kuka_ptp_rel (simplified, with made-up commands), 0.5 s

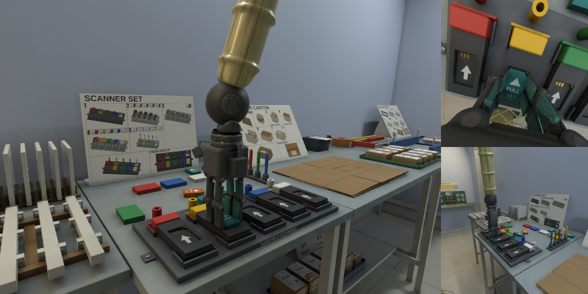R joints 138 -6 21 126 -37 -16 62, 548 -34 55, 0 0 -100, -11 -99 0, 35. Torso joints 633. Base. Camera 187 332 297, 71 -68 -19, -69 -72 2

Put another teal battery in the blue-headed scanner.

PTP_REL {A1 0.13, A2 0.13, A3 0.03, A4 0.06, A5 0.02, A6 -0.03, A7 -0.08}
GRIP(48.4)
